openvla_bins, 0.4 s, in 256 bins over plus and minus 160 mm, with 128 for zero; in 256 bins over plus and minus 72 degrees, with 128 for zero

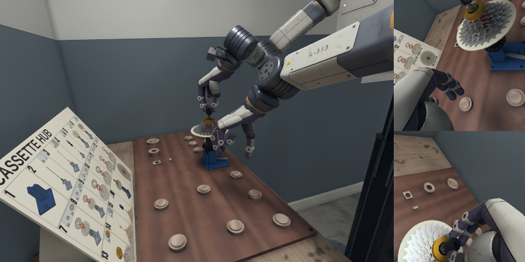R 42 -79 693, 3 94 34, -72 -22 66, 12, tips 13 32 124, 24 59 126, 6 57 125, -10 41 60, -22 40 54. L 102 54 560, 5 94 34, 85 14 -51, 61, tips 15 -8 124, 24 -85 125, 6 -85 125, -10 -40 66, -21 -39 60. Base. Camera 1210, -5 -94 -34

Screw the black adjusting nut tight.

128 128 128 128 128 128 0 128 128 128 128 128 128 128 128 128 128 128 128 128 128 128 128 128 128 128 128 128 164 128 128 128 128 128 128 128 128 128 128 128 128 128 128 128 128 128 128
